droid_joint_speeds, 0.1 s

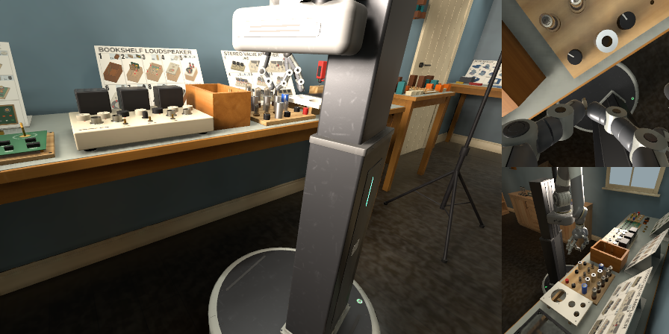R joints 34 19 -9 146 6 18 85, 281 -205 978, -1 0 -100, -80 -60 0, 1, tips 0 -12 176, 30 96 176, 0 12 178, -30 95 176. Torso joints 885. Base. Camera -289 625 1086, 57 -71 -41, -77 -64 4

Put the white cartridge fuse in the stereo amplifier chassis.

[-0.58, -0.36, -0.20, -0.20, -0.42, 0.64, 0.39, 1.00, 0.000, 0.000, 0.000, 0.000, 0.000, 0.000, 0.000, 0.000, 0.000, 0.000, 0.000, 0.000, 0.000, 0.000, 0.000, 0.00]
